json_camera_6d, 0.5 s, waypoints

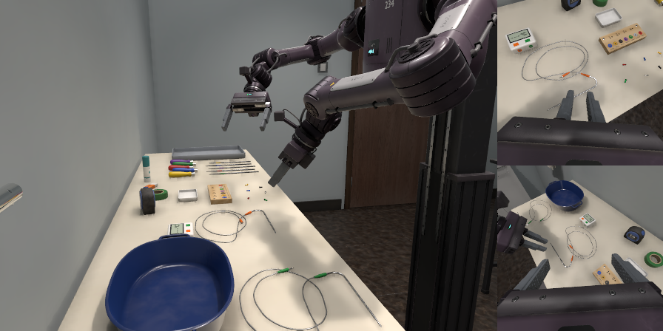R -16 -116 1100, -24 81 -53, -93 -3 37, 110. L 69 37 964, -52 75 42, 37 -24 90, 22. Camera 374, -1 -97 -23
{"right": {"position": [-0.016, -0.116, 1.100], "rotation": [-0.288, -0.579, -0.763, -0.927, -0.032, 0.373], "gripper": 0.110}, "left": {"position": [0.069, 0.037, 0.964], "rotation": [-0.771, -0.618, 0.150, 0.369, -0.243, 0.897], "gripper": 0.022}}

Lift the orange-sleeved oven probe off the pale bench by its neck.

{"right": {"position": [-0.016, -0.116, 1.100], "rotation": [-0.287, -0.579, -0.763, -0.927, -0.033, 0.373], "gripper": 0.110}, "left": {"position": [0.044, 0.091, 1.045], "rotation": [-0.785, -0.596, 0.170, 0.363, -0.221, 0.905], "gripper": 0.022}}
